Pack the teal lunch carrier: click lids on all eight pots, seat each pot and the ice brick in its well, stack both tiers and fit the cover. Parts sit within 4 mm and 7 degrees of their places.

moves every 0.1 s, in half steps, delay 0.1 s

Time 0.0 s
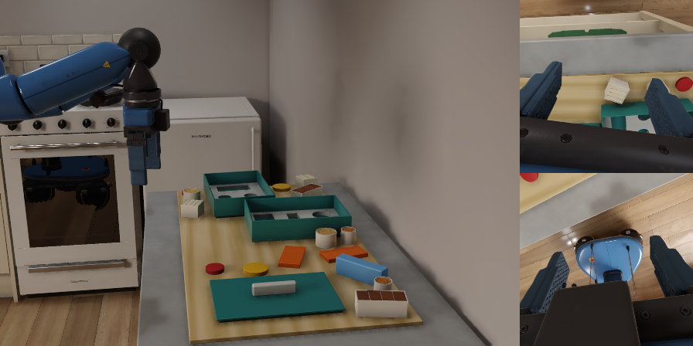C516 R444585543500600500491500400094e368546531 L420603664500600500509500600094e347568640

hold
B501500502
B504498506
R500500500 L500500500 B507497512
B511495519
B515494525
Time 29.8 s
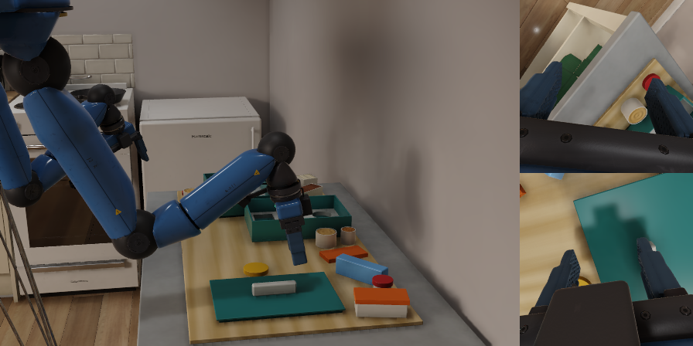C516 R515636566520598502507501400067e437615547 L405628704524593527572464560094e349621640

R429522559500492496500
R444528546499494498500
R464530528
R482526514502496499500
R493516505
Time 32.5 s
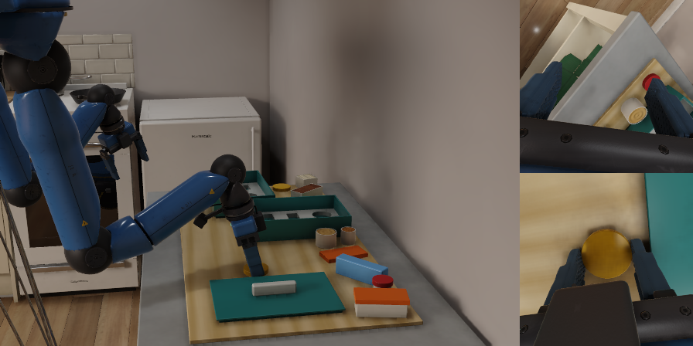C516 R495651581524597503514500401055e414622545 L405628704524593527572464560094e349621640

R501474502500496500500
R511460510500486500500
R527452521500478500500
R544454537500472500500
R560464553500468500500
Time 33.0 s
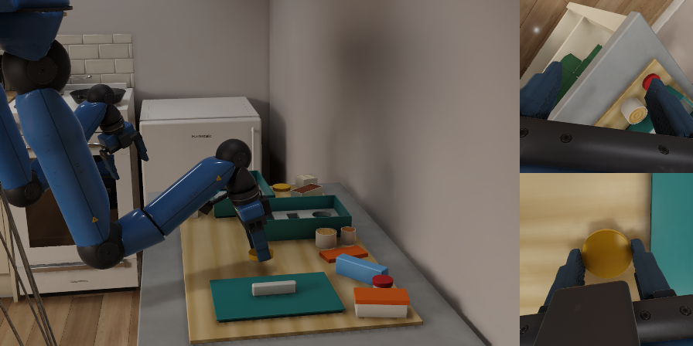C516 R499641585524597506526500403055e420621548 L405627704524593527572464560094e349621640

R569472560500466500500
R573478562500464500500
R573484562500464500500
R571490563502466499500
R570492561502466499500
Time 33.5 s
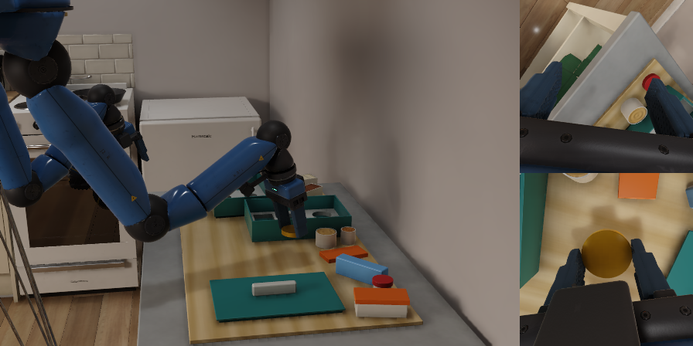C516 R519635602519597513557500418055e440612559 L405628704524593527572464560094e349621640

R569494560501466497500
R562496554501470497500
R550498546502476499500
R536498533500482500500
R521498519499488498500
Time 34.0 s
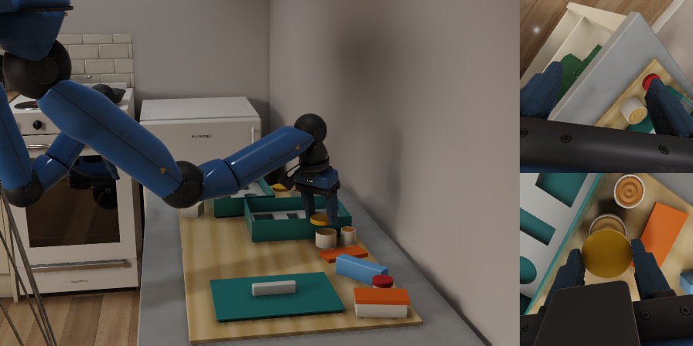C516 R536634616515597519577500437055e457597568 L406628704524593527572464560094e349621640

R510498509
hold
hold
hold
R500512500
R499522498501500502500
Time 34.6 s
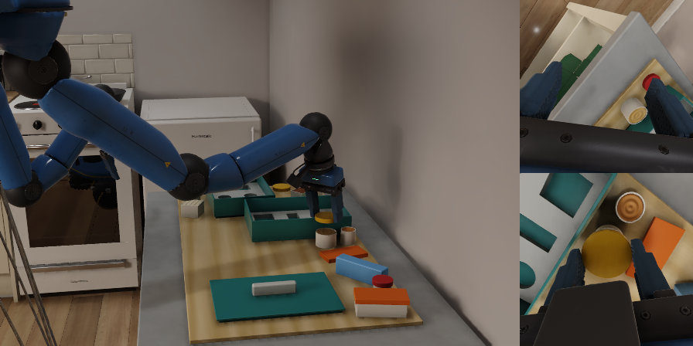C516 R538634618515597519580499439055e460593570 L405628704524593527572464560094e349621640

R499526498
R500526500
R498524501
R500518500
R499514498
